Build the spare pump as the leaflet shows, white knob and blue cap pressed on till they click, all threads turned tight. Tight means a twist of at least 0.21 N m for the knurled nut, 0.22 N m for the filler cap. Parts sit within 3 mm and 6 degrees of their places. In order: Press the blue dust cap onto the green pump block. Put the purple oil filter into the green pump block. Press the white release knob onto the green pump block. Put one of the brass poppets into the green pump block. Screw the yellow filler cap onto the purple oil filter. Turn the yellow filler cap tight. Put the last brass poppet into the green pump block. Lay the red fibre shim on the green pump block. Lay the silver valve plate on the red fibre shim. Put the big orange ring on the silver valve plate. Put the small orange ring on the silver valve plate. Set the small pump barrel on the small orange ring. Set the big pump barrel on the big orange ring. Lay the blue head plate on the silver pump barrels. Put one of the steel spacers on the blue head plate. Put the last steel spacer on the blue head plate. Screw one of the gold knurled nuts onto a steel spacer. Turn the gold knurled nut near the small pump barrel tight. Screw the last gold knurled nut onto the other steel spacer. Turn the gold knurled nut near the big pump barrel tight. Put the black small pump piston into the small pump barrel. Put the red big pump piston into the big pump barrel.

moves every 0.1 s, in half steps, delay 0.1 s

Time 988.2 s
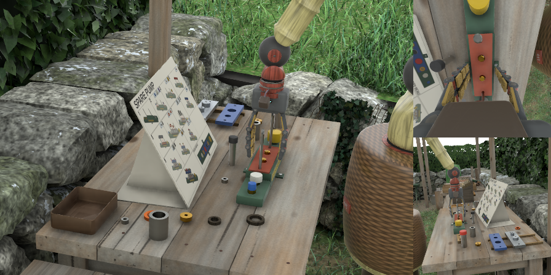C522 R549676682500600500597500474069e611522677

R501416508500500500504
R495410516
R491410524
R486420540
R479436558
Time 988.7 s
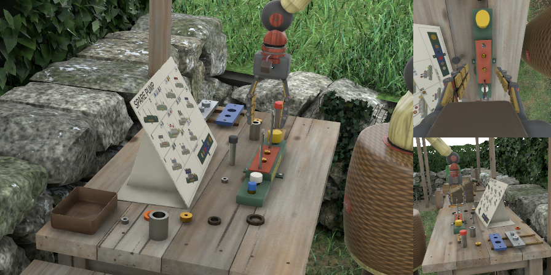C522 R548654688499600500597501474073e625515677

R473458576
R468476585501500498500
R469496590
R466508593
R468518595
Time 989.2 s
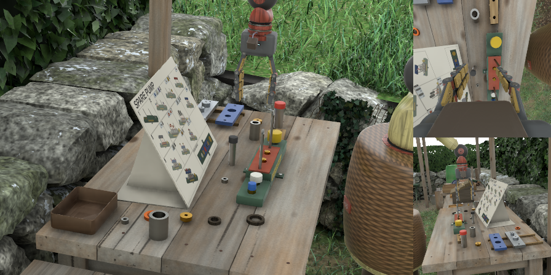C522 R539649710500600499597500474073e618516684

R468524595
R465528595
R465530595
R465530595
R466528593
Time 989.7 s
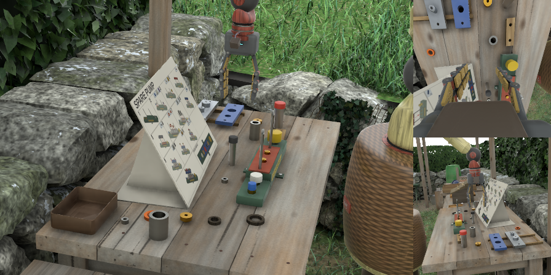C522 R529657736501600499597499474073e603524698

R466528593
R466530593
R465530592
R465528592
R465528592
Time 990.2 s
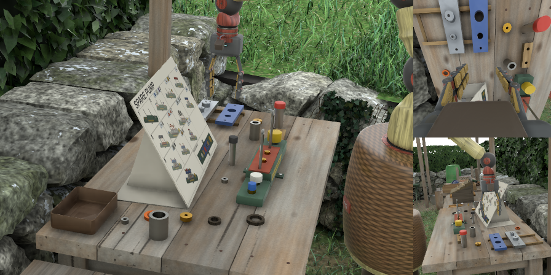C522 R519665761500600499597499474073e591537713

R467528592
R465528592
R466528591
R469528580
R476528565
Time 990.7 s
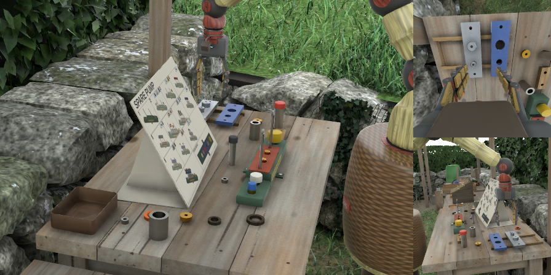C522 R509673786500600499597499474073e581553729

R485530542
R491532521
R498520506
R500506500
hold
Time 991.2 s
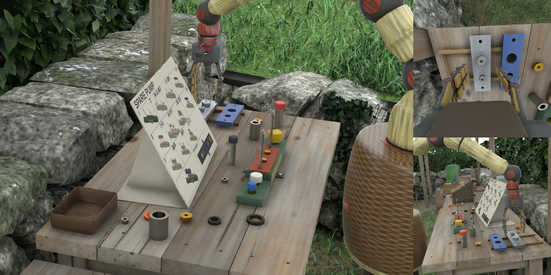C522 R507680793500600500597500475073e578560733

hold
hold
hold
R501496496
hold
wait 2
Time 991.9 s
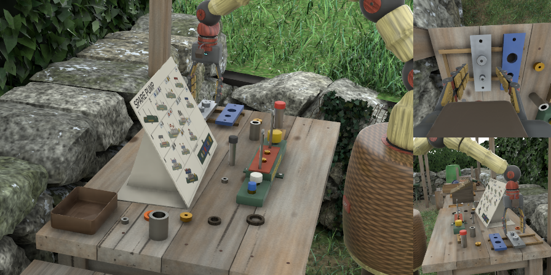C522 R506680792500600500597500475073e578560733

R503512497
R503528497
R503536497
R501530498
R501520498
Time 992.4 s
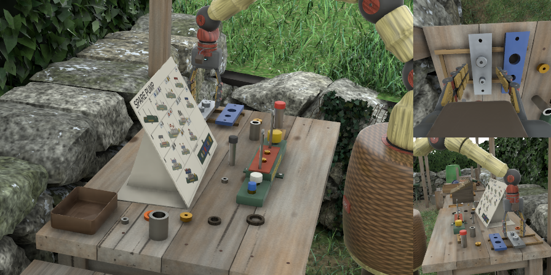C522 R506687792500600500597500474073e577564734

R501508498
R504502498
R504498498
hold
R501496498500500500460
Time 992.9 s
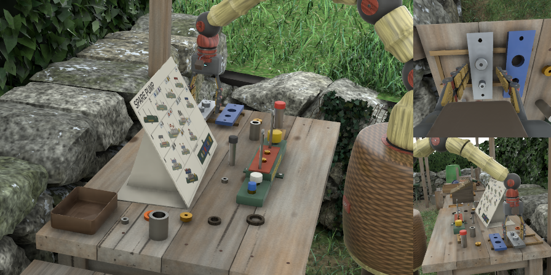C522 R506689792500600500597500474073e576565735

R501496498500500500460
R501496498500500500460
hold
R503496497500500500460
R503496497502500501460
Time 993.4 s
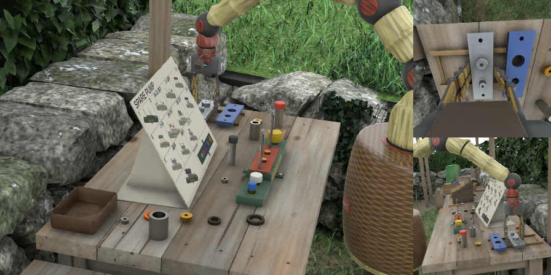C522 R506689792500600500597500474056e576565735

R503496497502500501460
R503496497500500500490
R503496500500500500490
R503496500500500500490
hold
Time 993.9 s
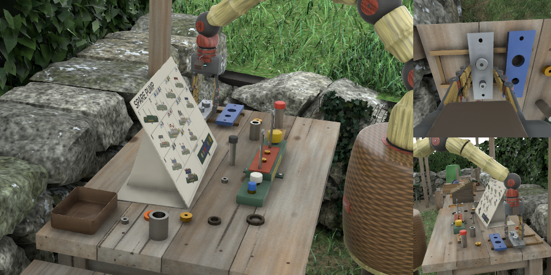C522 R506689792500600500597500475055e576565735

hold
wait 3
R504472495500498500500
R506448489500494500500
R509432476502482501500
R517434457500466500500
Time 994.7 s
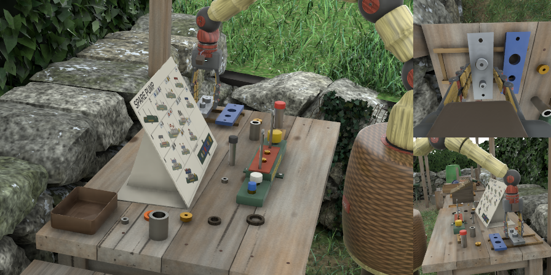C522 R507682790500600500598500481055e579559732

R526444436500450500500
R531454423500438500500
R534460412500432497500
R537458409500428497500
R537456406498426499500
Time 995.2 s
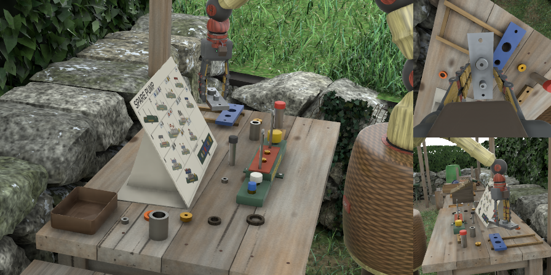C522 R515671769499600501593500538055e587542718

R537456406498424499500
R537456406498424496500
R538456408500426497500
R535456408498426499500
R537458406498424499500
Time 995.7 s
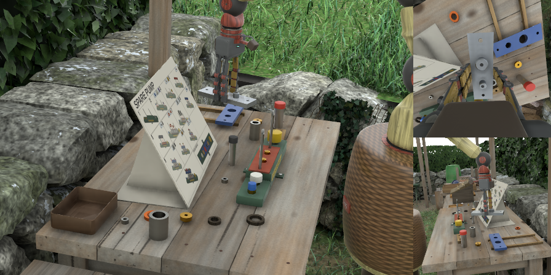C522 R525660744499600501545500589055e599528702

R537460406500424497500
R538462405500424497500
R538464405498424499500
R538464405497422497500
R538464402497422497500
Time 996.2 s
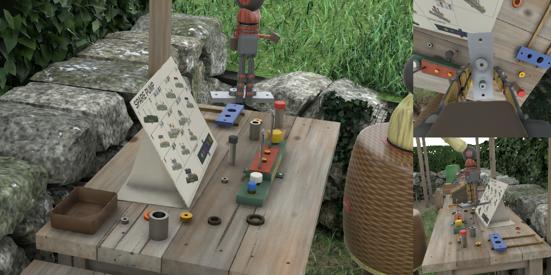C522 R535651719500600501475499597055e613519688

R536464404498424499500
R536464404498424499500
R538464405498424499500
R534466412498428499500
R531472423498436499500
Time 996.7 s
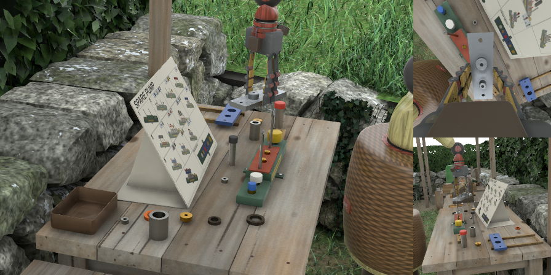C522 R545643694500600501418499557055e629513677

R524486438498448499500
R519502451498460499500
R512520469498474499500
R507528482497486500500
R503518493497494500500
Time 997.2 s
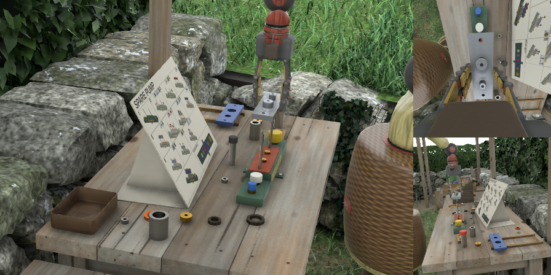C522 R550647682500600500404500527055e632513675

R503502500500498500500
R503494503
hold
hold
hold
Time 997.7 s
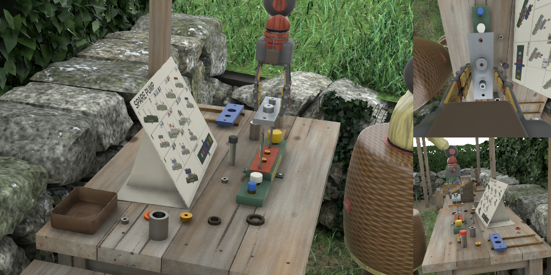C522 R550647682500600500403500526055e632513675

R500496503
R502496504
hold
hold
R502494501
hold
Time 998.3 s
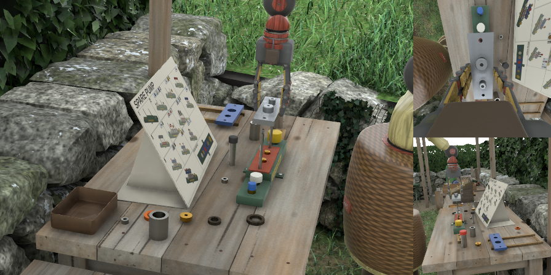C522 R550647682500600500403500526055e632513675

R502498501
R502506501
R502512501
R502514501
R504514501
R504510501
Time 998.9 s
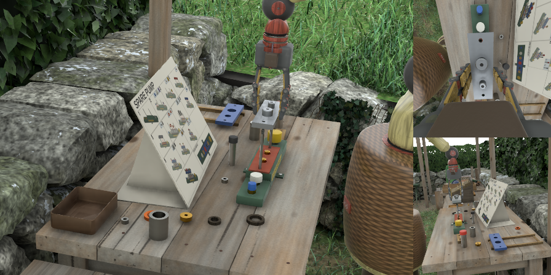C522 R549651682500600500403500526055e629514675

R504508501
R506508502
R506508502
R506508502
R504506501
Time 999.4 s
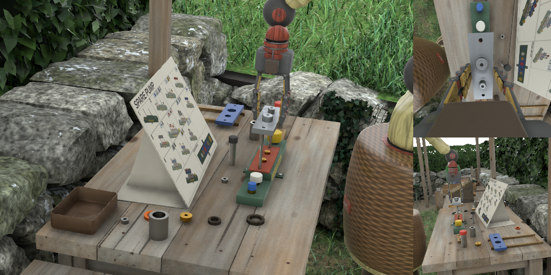C522 R550655682500600500403500526055e627515675

R499500502
R494498501
R491498498
R495498496
R497496497
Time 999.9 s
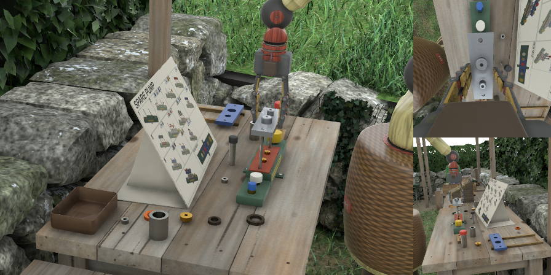C522 R549656682501600501403501526055e625515675

R501498498
R504502501
hold
R506502502
hold
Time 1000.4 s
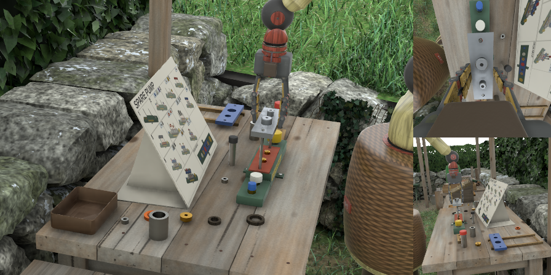C522 R549656682500600502403500526055e625515675

hold
hold
R502514501
R502534501
R502544501
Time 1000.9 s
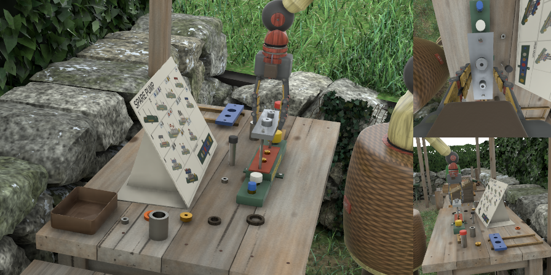C522 R550660682500600500403500526055e622517676

R502544501
R502546501499500502500
R503544500
R503542500
R502538501
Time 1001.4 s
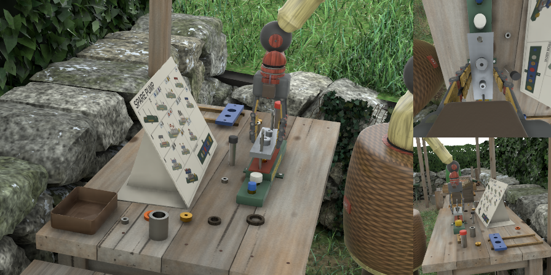C522 R550673682500600500403500526055e612521677

R502528501
R502514501
R503506500
R503504500
hold
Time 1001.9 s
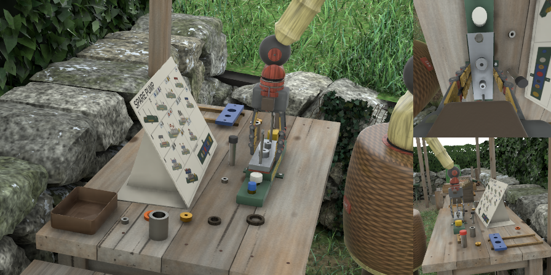C522 R550680682500600499403500526055e608524677

hold
hold
R502500501503500500514
hold
hold
